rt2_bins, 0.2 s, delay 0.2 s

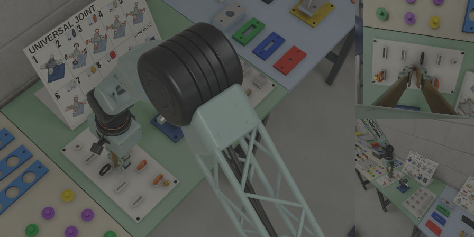R 819 -133 33, 0 0 -100, 100 0 0, 12. Base. Camera 293 255 1359, 33 -40 -86, -74 -68 3

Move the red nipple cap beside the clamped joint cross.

0 111 96 142 128 128 128 244 128 128 128
